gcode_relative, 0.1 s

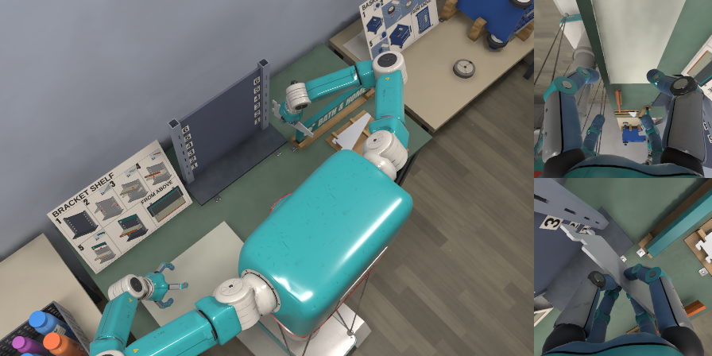R 443 -361 218, 25 -10 -96, -96 7 -26, 0, tips 0 -3 121, 11 0 121, 0 4 121, -6 0 123. L 285 330 258, -5 -49 -87, 77 53 -35, 80, tips 0 47 124, 47 0 123, 0 -47 123, -47 0 123. Base. Camera -205 453 1788, 31 -34 -89, -73 -69 1

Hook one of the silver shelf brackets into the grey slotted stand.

T1 G91 G1 X4.4 Y0.0 Z-0.6 A0.0 B0.0 C0.0 S0.4
T2 G91 G1 X0.0 Y0.0 Z0.0 A0.0 B0.0 C0.0 S80.2
